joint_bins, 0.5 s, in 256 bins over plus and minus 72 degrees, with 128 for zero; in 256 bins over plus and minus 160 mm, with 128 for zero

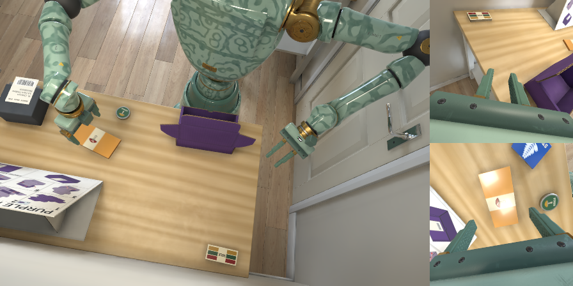R joints 86 37 -83 76 -132 107 -85, 568 -247 108, -1 1 -100, -100 1 1, 102. L joints 9 107 -42 133 -15 -12 112, 403 342 129, 68 -38 -62, -40 -91 12, 30. Torso joints 338. Base. Camera 790 190 948, -39 -5 -92, -40 91 13

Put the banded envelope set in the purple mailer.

120 126 128 124 127 120 131 237 128 128 128 128 128 128 128 70 128 128 128 128
